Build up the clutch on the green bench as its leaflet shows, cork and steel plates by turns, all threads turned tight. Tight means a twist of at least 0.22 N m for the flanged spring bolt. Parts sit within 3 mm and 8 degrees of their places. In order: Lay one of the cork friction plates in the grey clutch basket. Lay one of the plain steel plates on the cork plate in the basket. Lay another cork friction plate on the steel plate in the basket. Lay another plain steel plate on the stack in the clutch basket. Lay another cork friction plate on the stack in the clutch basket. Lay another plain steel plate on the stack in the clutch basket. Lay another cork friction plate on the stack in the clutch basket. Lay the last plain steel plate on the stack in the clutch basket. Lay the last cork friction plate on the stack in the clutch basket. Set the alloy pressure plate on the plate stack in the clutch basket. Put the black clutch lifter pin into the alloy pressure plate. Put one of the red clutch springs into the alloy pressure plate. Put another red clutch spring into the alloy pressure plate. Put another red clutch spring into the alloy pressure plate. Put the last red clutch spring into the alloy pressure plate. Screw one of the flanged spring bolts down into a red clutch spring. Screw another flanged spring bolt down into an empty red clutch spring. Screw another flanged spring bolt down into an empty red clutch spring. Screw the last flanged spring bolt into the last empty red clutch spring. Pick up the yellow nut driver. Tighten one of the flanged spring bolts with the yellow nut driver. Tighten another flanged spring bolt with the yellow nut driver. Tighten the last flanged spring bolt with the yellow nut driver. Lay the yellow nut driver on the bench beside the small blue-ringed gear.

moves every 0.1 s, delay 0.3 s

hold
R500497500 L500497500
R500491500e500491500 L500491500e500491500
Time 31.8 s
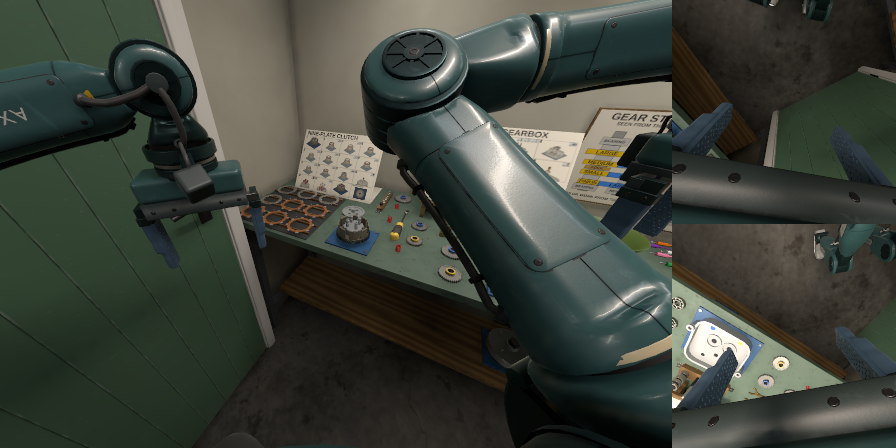C534 R592546304500600501407500464110e518505309 L457556312500600500407500464110e399518267 E479534

R500486500e500485500 L500486500e500485500
R500486500e500485501 L500486500e500485500
R500493500e500492500 L500493500e500492500
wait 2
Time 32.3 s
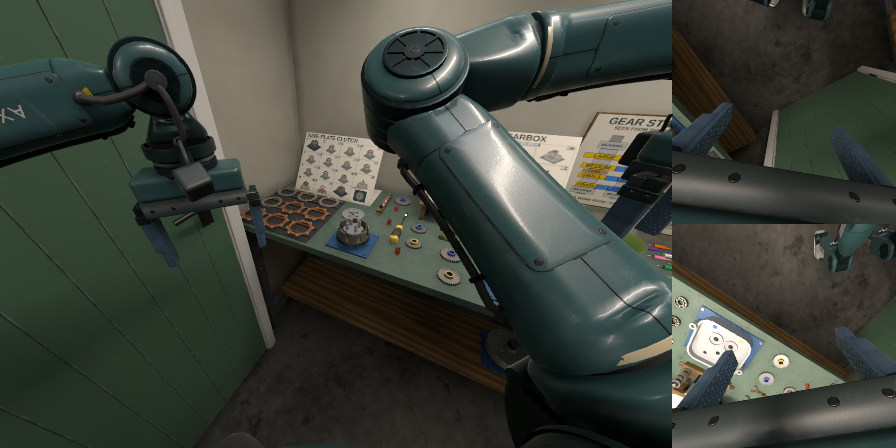C534 R592546304500600501407500464110e518505309 L457556312500600500407500464110e399518268 E479534

hold
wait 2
B504499496
B511497487
B520495476
B530492465
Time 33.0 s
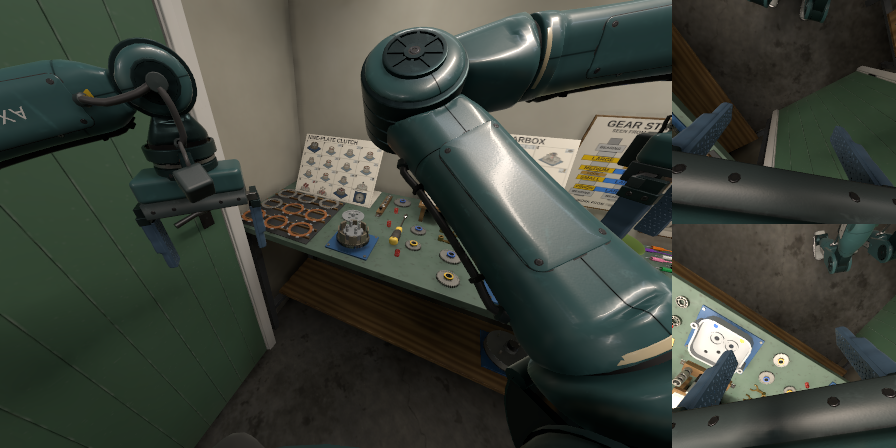C534 R592546305500600501407500464110e518505310 L457556312500600500407500464110e399518268 E479534

B539490455
B547487446
B553485439
B558483432
B562481427
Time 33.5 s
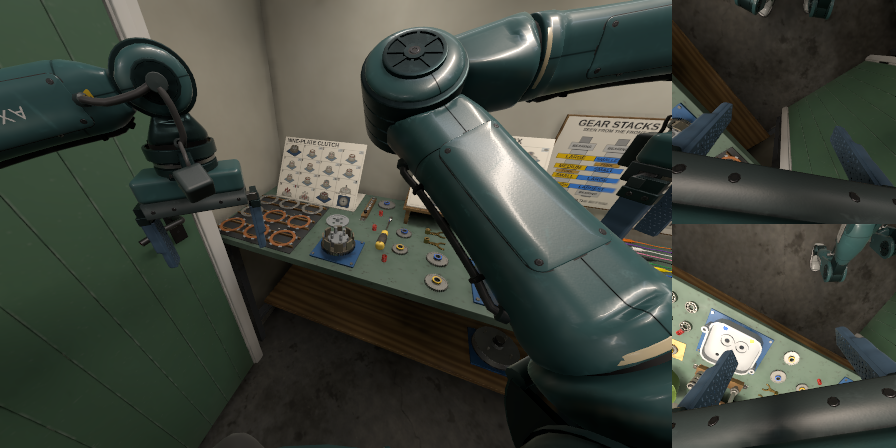C534 R592546304500600501407500464110e520505312 L457556312500600500407500464110e400518273 E479534

B565480423
B568479420
B568479419
B567479421
B565480424
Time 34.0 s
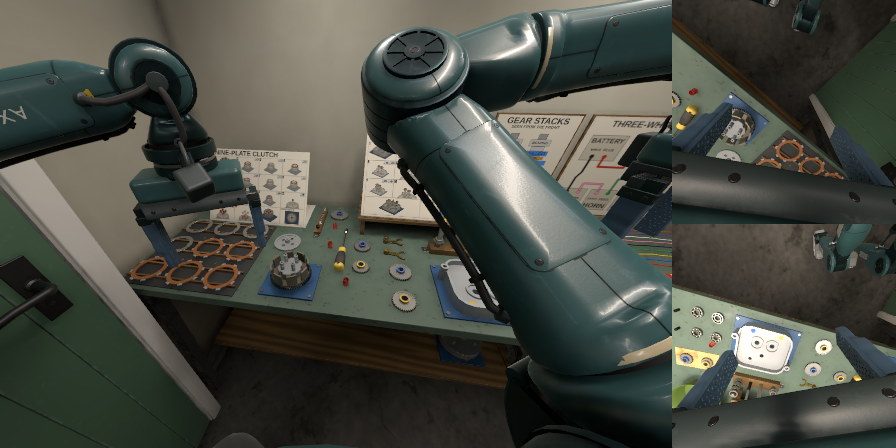C534 R592546304500600501407500464110e519505309 L457556312500600500407500464110e400518267 E479534

B562482427
B557483432
B551485439
B544487448
B537490457
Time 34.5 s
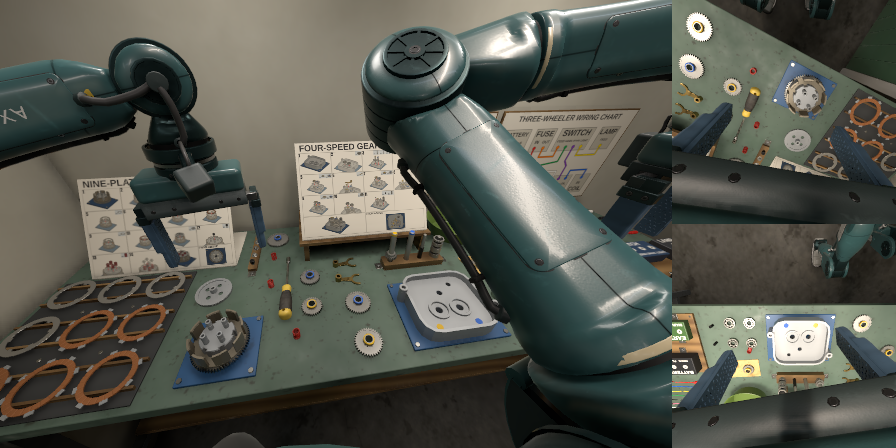C534 R592546304500600501407500464110e520505311 L457556312500600500407500464110e400518273 E479534

B529493467
B519496477
B510498488
hold
hold
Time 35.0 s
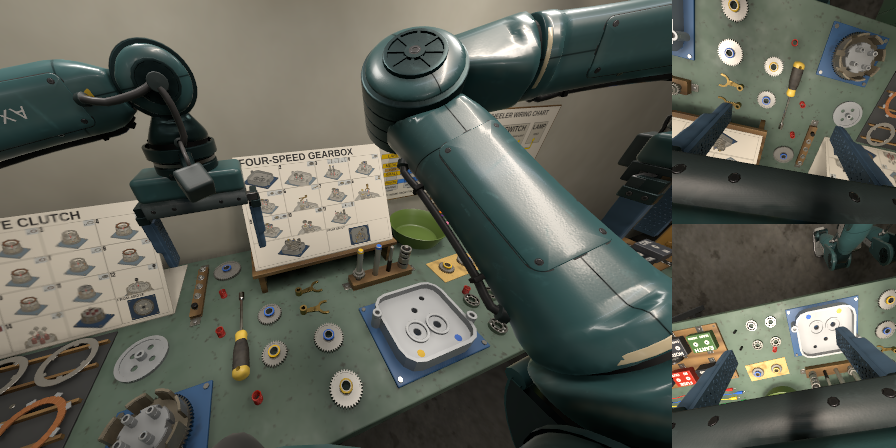C534 R592546304500600501407500464110e519505309 L457556312500600500407500464110e400518268 E479534

hold
hold
hold
E503501
E518503
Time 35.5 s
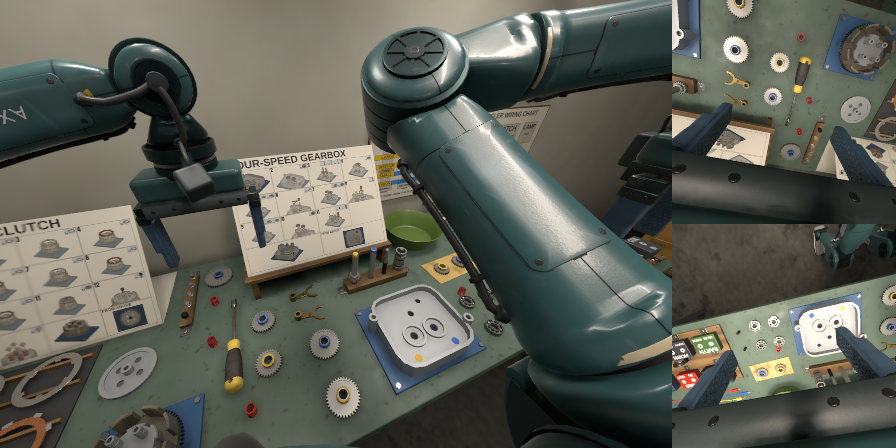C534 R592546304500600501407500464110e518505309 L457556312500600500407500464110e399518267 E479534

E545509
E579515
E611521
E635525
E647528
E647528
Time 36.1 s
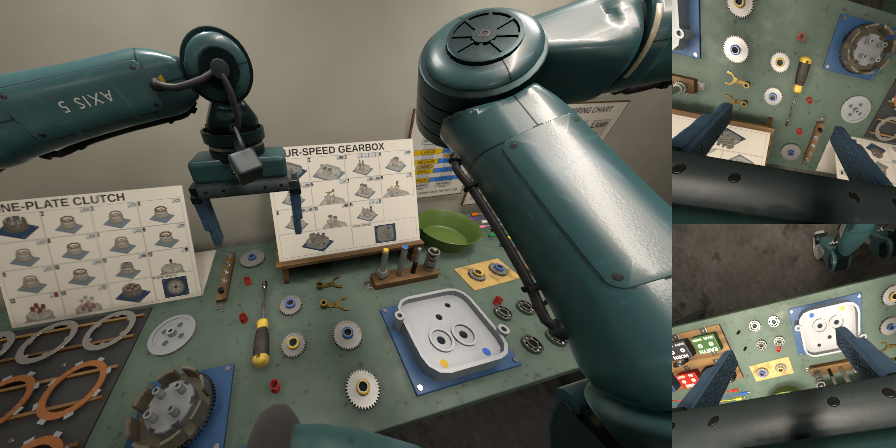C537 R613544270500600501400500497110e545503299 L488554322500600500400500497110e419517299 E498538

E633525
E608521
E574514
hold
hold
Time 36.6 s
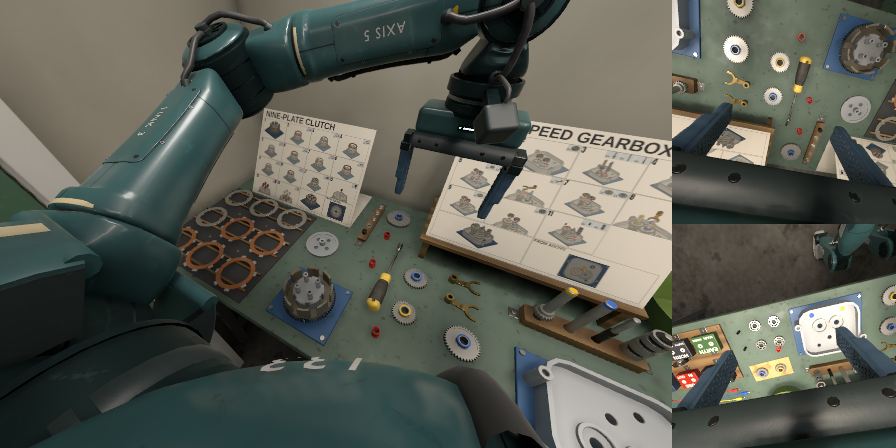C545 R616541193501600500419500559110e581500258 L550552311500600500419500559110e481514335 E536545

hold
hold
hold
hold
hold
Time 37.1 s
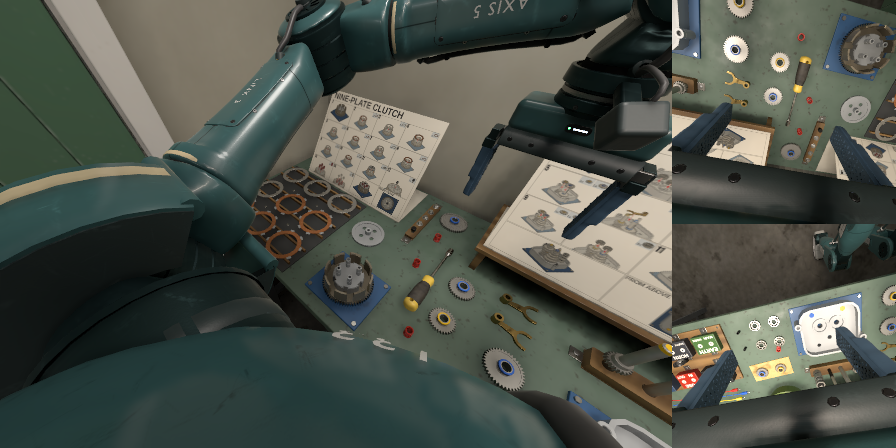C546 R611541178501600500428500569110e584500246 L561551303500600500428500569110e496513337 E544546

hold
L499501503500499500500
L497504508499497499500
L494507514499494499500
L491509520499491499500
L489512525498489499500
L485515529498487498500
L481519533498485498500
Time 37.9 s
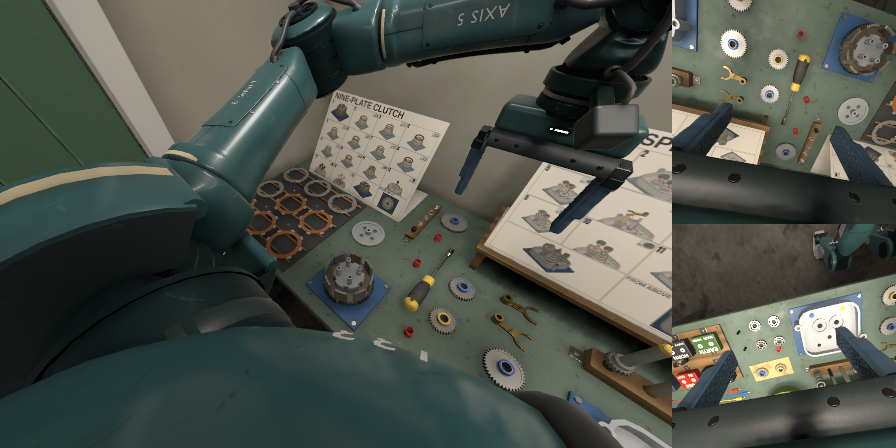C546 R611541178501600500428500569110e584500246 L558554310502600499421502562110e492515340 E544546

L476522535498483498500
L472525536498482499500
L467527537498480499500
L463529536498479499500
L457532535498478500500
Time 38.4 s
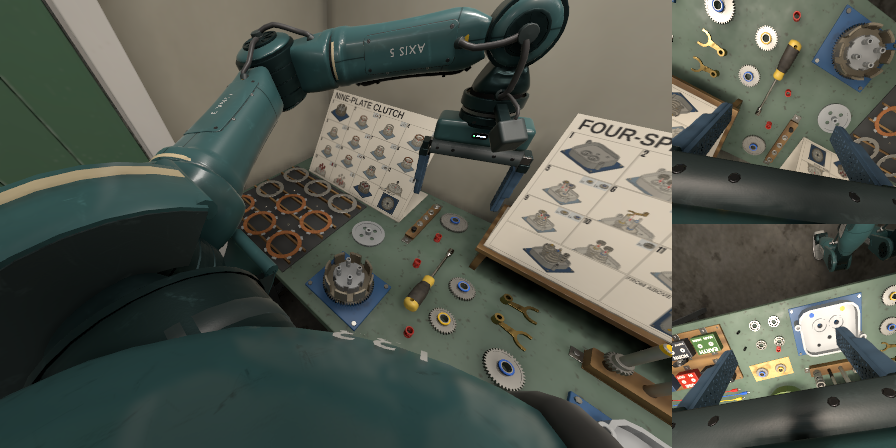C546 R611541178501600500428500569110e584500246 L546565328506600496407507536110e474523347 E544546

L453533532498477500500
L449533528499477501500
L446532523499477501500
L445531518499477502500
L444530514499477502500
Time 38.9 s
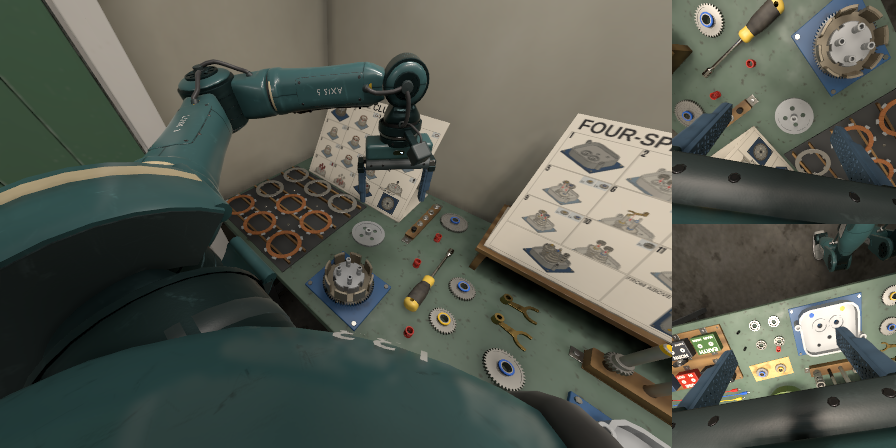C546 R611541178501600500428500569110e584500246 L525581344508600495400508499110e446533347 E544546

L444528509500478503500
L445524504500480503500
L448521500500481503500
L451518498500482503500
L455515496500484503500
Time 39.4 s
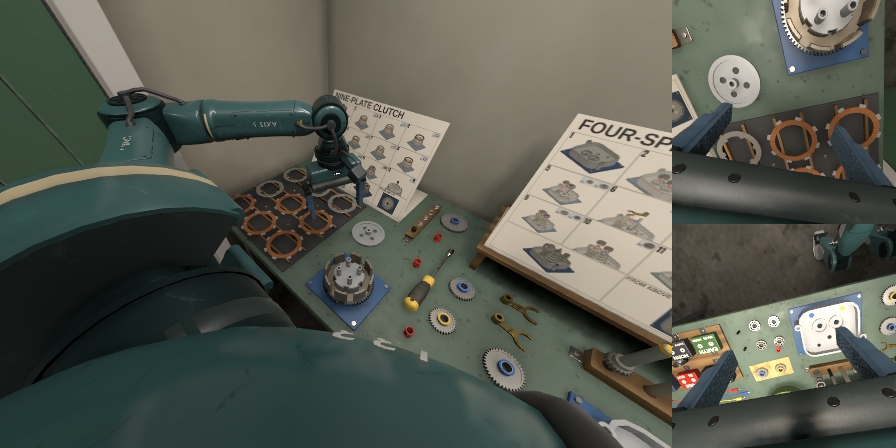C546 R611541178501600500428500569110e584500246 L493597350506600497410504456110e419538335 E544546

L460512494501485503500
L466510493501487502500
L471508494501490502500
L477506495500492502500
L483504495500494502500
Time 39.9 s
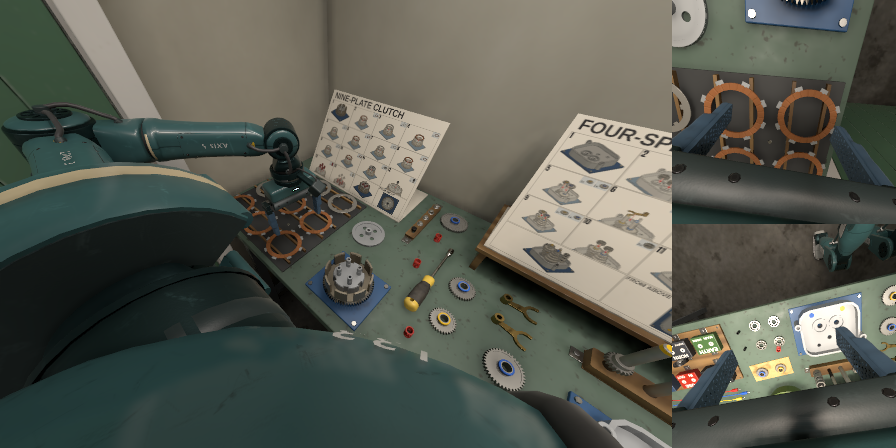C546 R611541178501600500428500570110e584500246 L472604348502600500425501434110e403538321 E544546

L489502497500496501500
hold
L499500500
hold
hold
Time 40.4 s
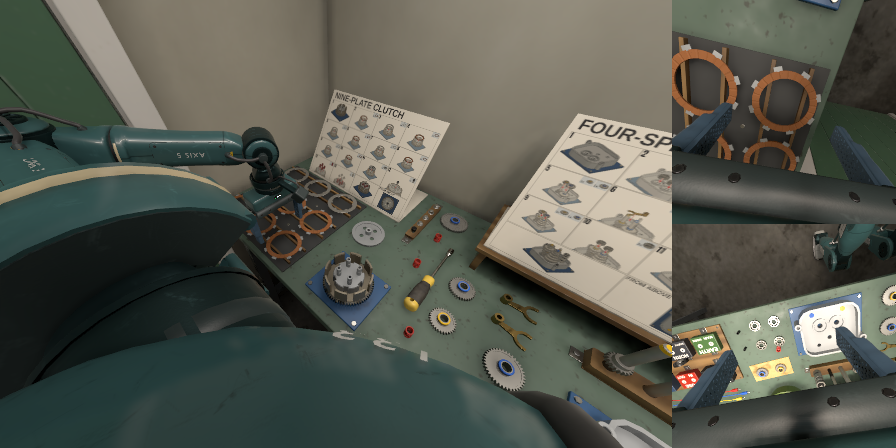C546 R611541178501600500428500569110e584500246 L465605346500600500431500428110e399536314 E544546

L500511500500500500497
L499524500
L499532500500499501500
L499533501
L499527500
L499519500500500500484
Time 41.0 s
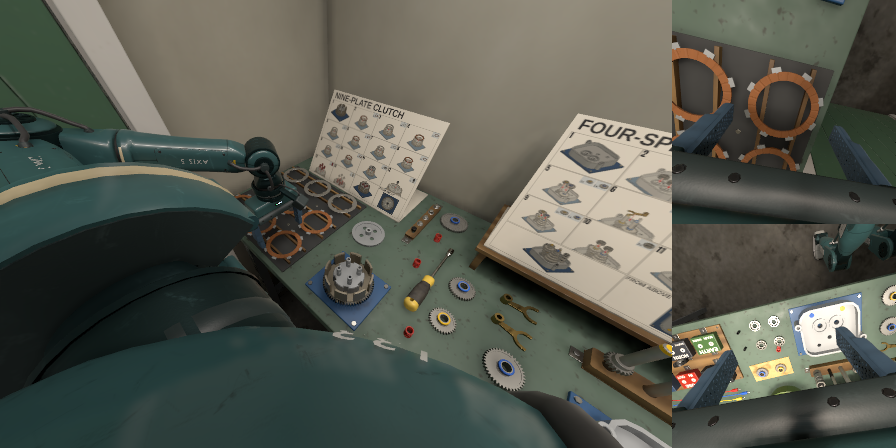C546 R611541178501600500428500569110e584500246 L465614346500600500431500427107e400536316 E544546

L500509500
L500503500
hold
L500498500
L502484499500500500492
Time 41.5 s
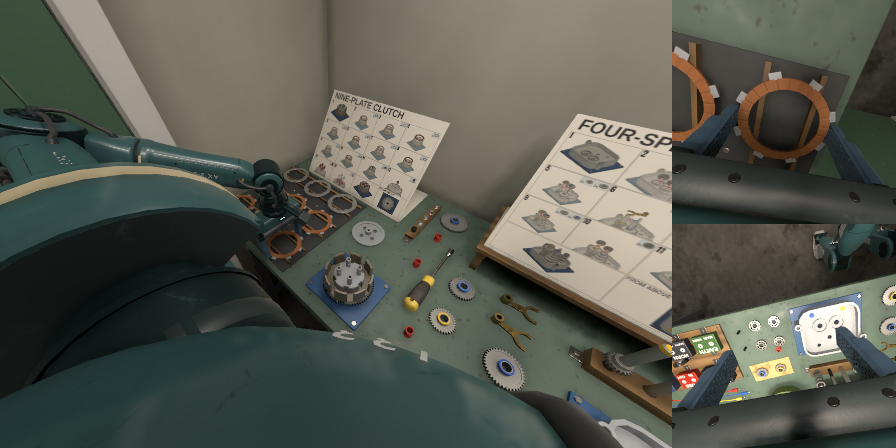C546 R611541178501600500428500569110e584500246 L465622346499600500431499427096e402537319 E544546

L507467496
L519461487
L531465479
L539473473500502500500
L543479470500504500500
L545487469500508500500
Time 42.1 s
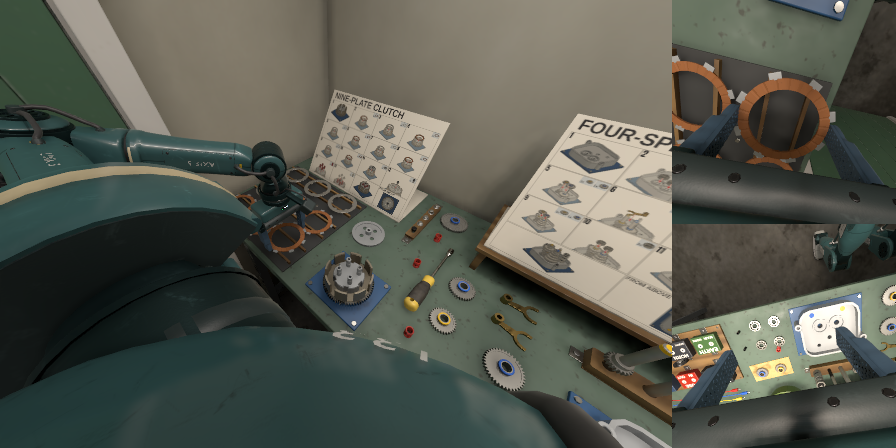C546 R611541178501600500428500570110e584500246 L472608341499600500431500427096e403537320 E544546

L546493468499513500500
L547499467499518499500e551506537
L546502468500520499500e556506533
L539503474500518499500
L529503479499514500500
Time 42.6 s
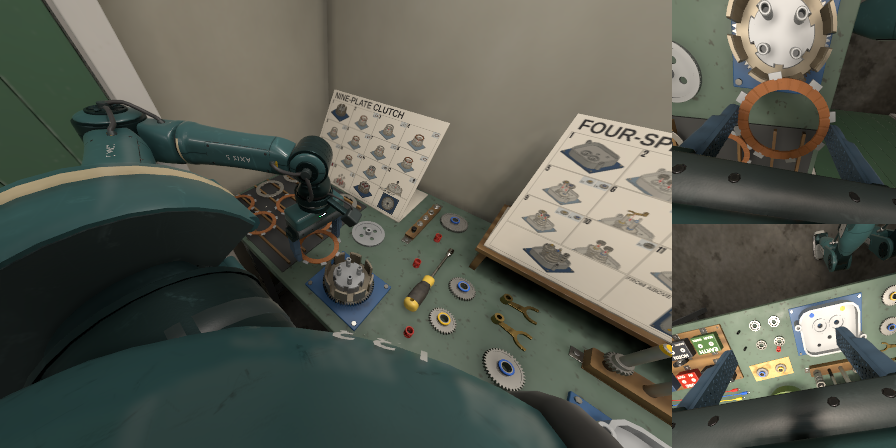C546 R611540178501600500428500569110e584500246 L498602323499600500417500445096e422540337 E544546

L516502489
L506500497500502499500
L500500500
hold
L500502500
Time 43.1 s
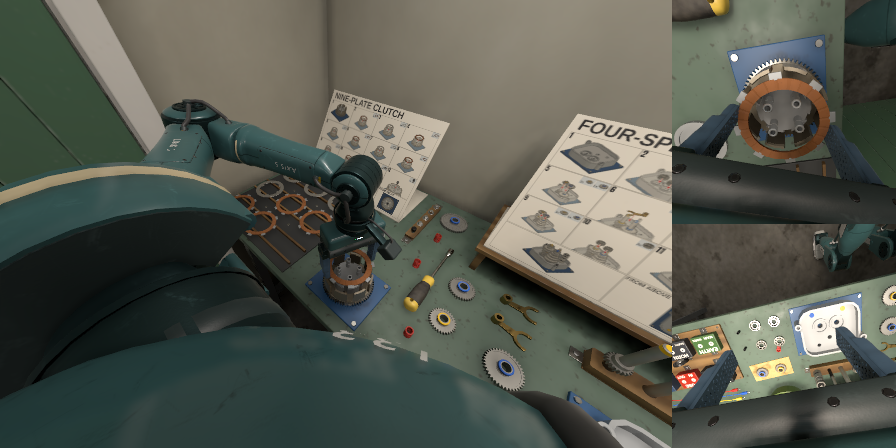C546 R611541178501600500428500569110e584500246 L508603316500600500409500459096e440543345 E544546

L500509500500501501500
L499516499
L499513499
hold
L500500500
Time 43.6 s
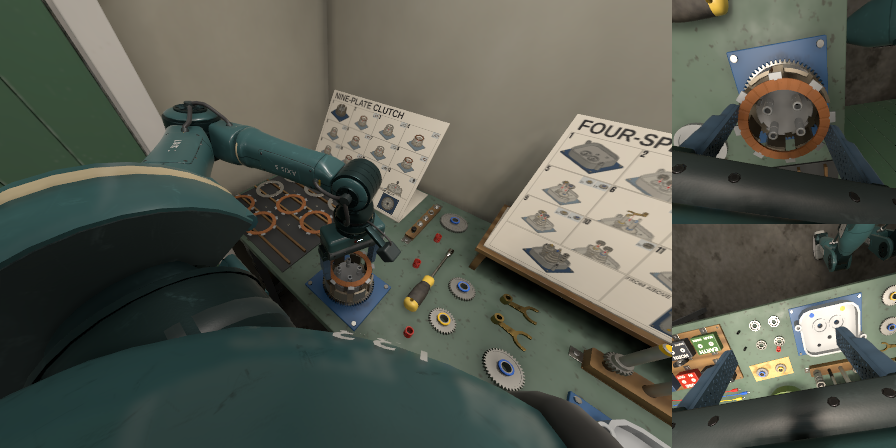C546 R611541178501600500428500569110e584500246 L508607316499600500408499460096e440545345 E544546

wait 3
L500501500
L501503500500499500510
L501502500500499500508
hold
L500500500
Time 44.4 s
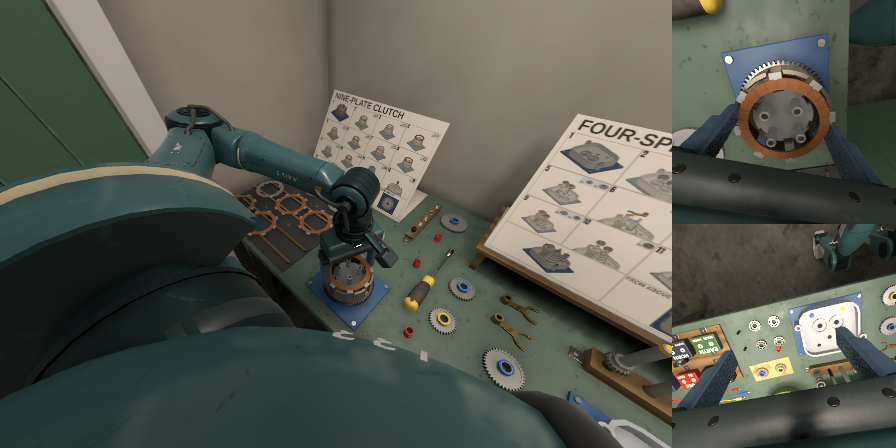C546 R611541178501600500428500570110e584500246 L508608316499600500409499459097e440545345 E544546

hold
hold
hold
hold
hold
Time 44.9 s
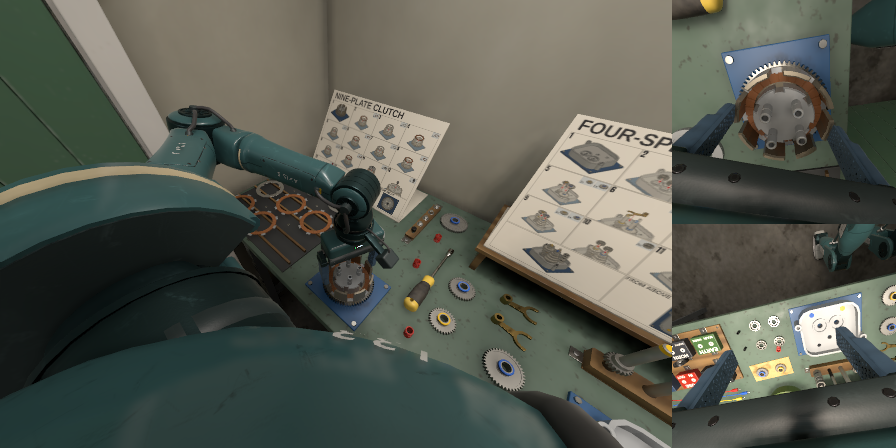C546 R611541178501600500428500569110e584500246 L508608316499600500409499459104e440545345 E544546

L500487506500500500503
L499475514
L499480530
L499493544
L499501552
L499503554
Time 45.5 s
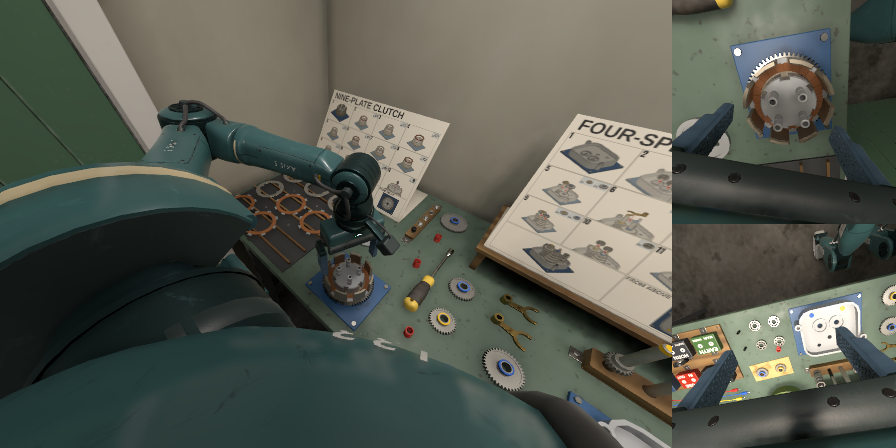C546 R611541178501600500428500569110e584500247 L508601325499600500409499459107e437543344 E544546

L498506553500501500500
L498509552501502500500
L498512552501502500500
L499515551501503500500e507501503
L499516550500503500500e510501504
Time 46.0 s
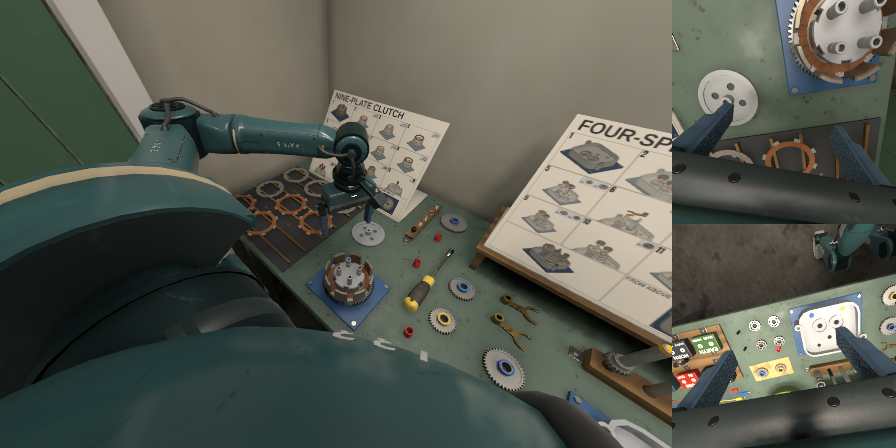C546 R611541178501600500428500569110e584500246 L507604352499600500408499461107e433542343 E544546

L499516551500503500500e514502505
L498517551501503500500
L499516549
L499514540501502500500
L500510530
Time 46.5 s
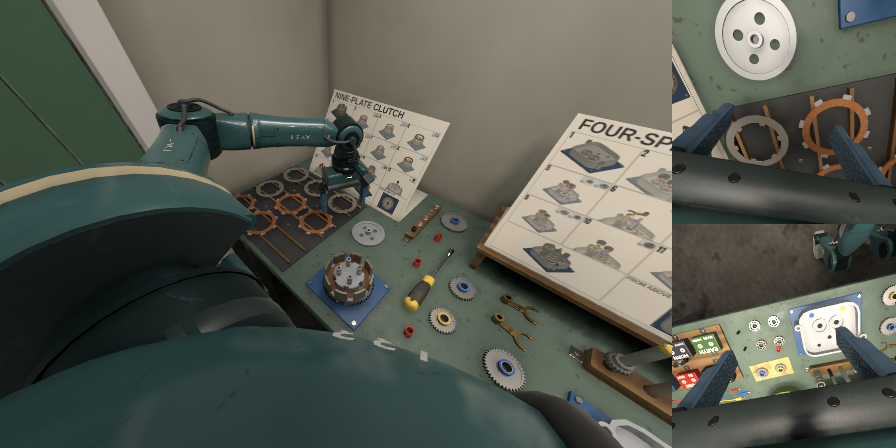C546 R611540178501600500428500569110e584500246 L506611377500600499406499465107e440544345 E544546

L500505516
L500502505
hold
hold
L500500500
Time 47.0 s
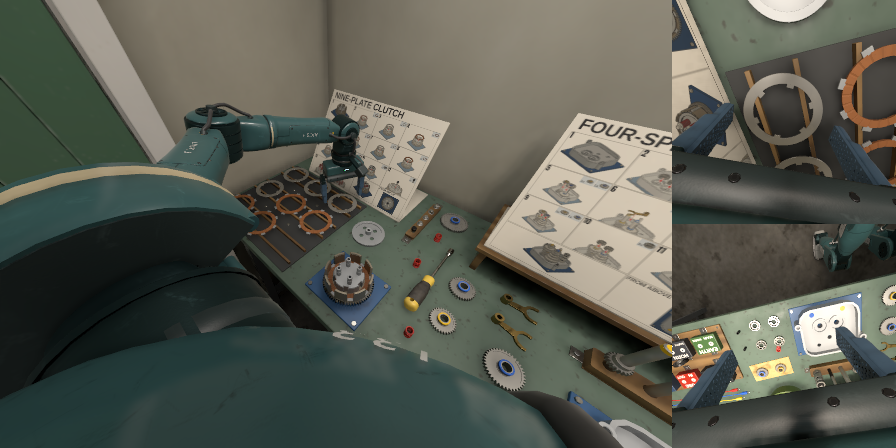C546 R611540178501600500428500569110e584500246 L506616390500600500406500467107e447546347 E544546

L500501500
L501508500
L501515500
L501517500500501499500
L500513500500501499484
L500507500
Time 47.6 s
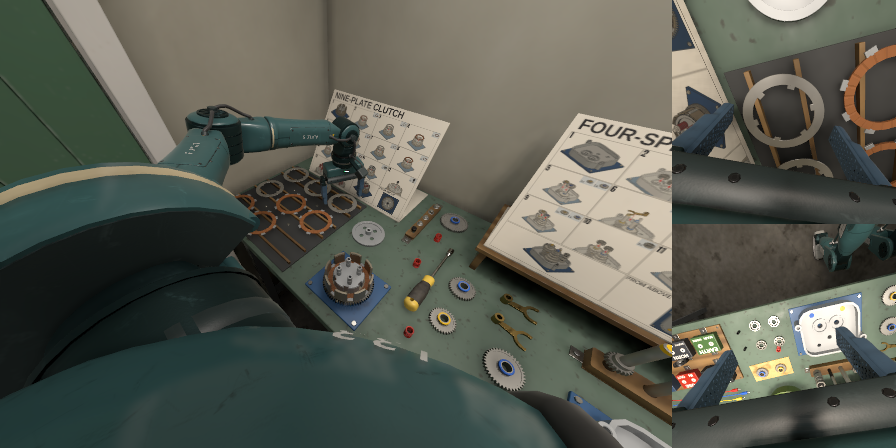C546 R611540178501600500428500569110e584500246 L506619390500600500406500467107e447547347 E544546

L500502500
hold
L500497500
L500485498
L500471494500500500492
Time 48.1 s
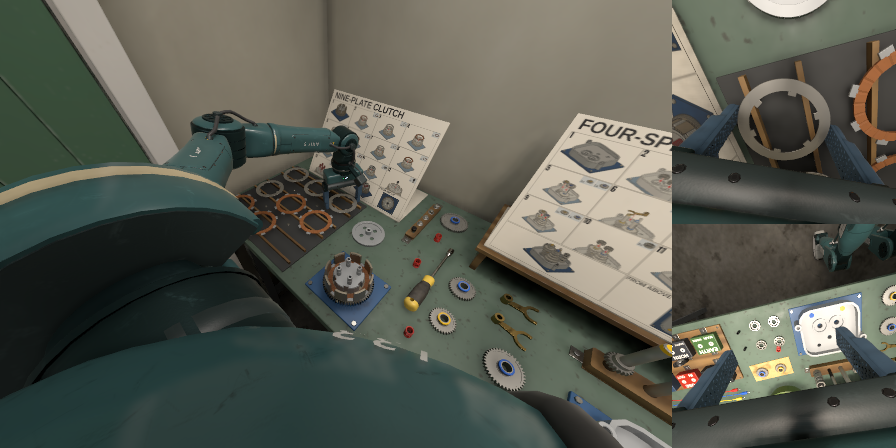C546 R611540178501600500428500569110e584500246 L506622390500600500405500467097e448548347 E544546

L501466480
L501470466
L501478455
L501485451
L501488449
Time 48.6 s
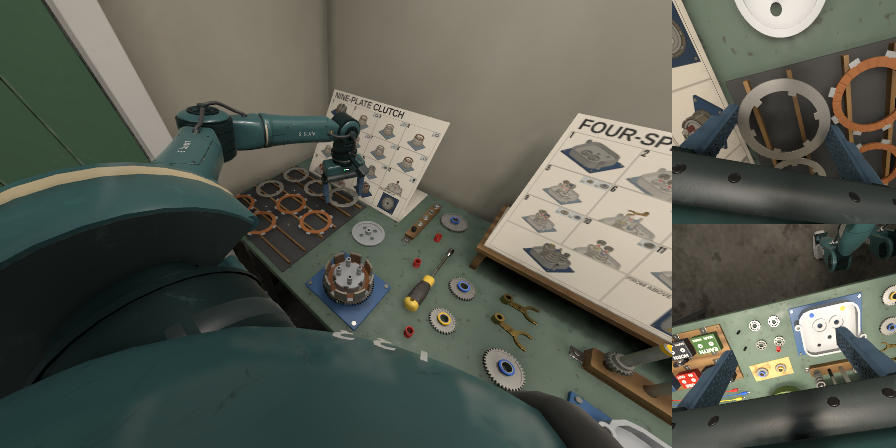C546 R611540178501600500428500569110e584500246 L507610382500600501405501467096e442544346 E544546

L501488449499499500500
L502489448499498500500
L502490448499496500500
L502492448499492500500
L501494448499487500500e501497500
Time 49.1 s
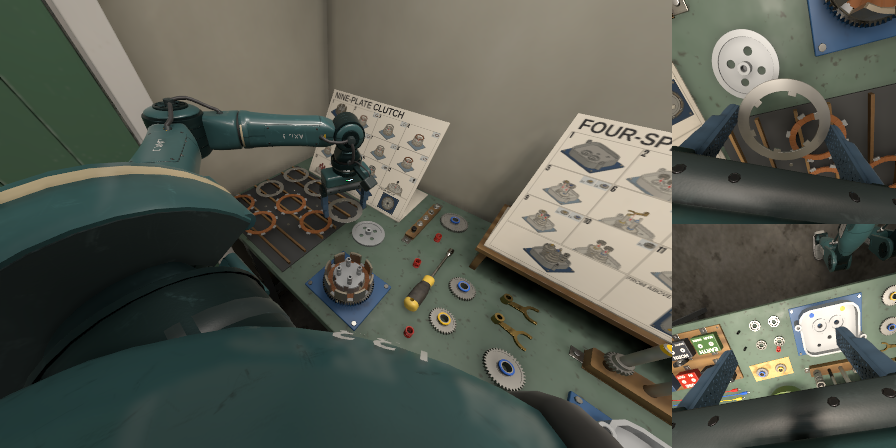C546 R611540178501600500428500569110e584500246 L507603356500600501406501466096e433542343 E544546

L501497448499482501500e505496503
L501500448499478500500e509501503
L501503450499477500500e512504505
L501507455499479500500
L501514472500487500500
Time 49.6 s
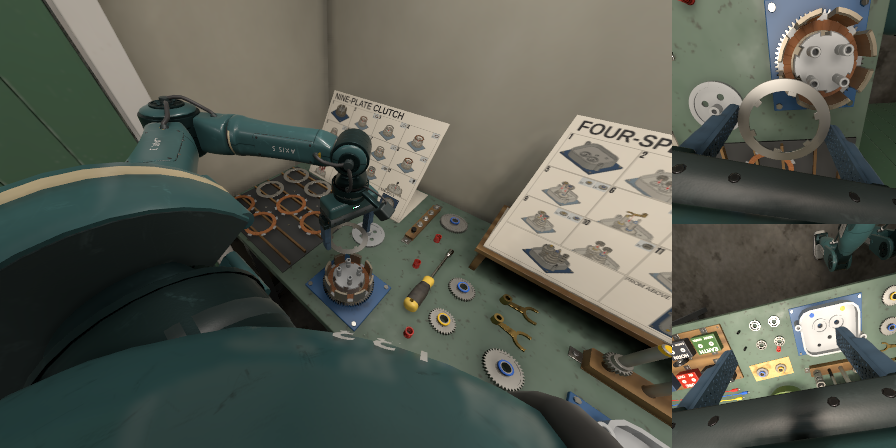C546 R611541178501600500428500570110e584500246 L508601329500600500418500443096e434542343 E544546

L500519489
L500514498499499500500
L500506500
hold
hold
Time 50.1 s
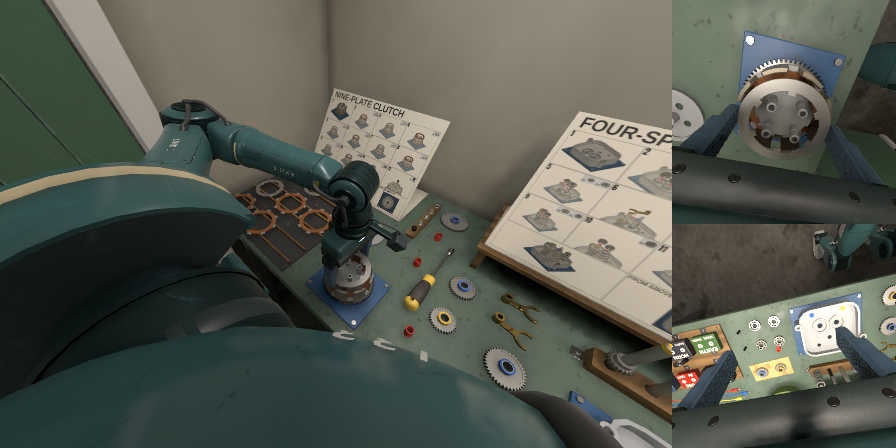C546 R611540178501600500428500569110e584499246 L508606316500600500431500428096e439544345 E544546

L500501500
L501502500500499500510
L501502500500499500508
hold
hold
hold
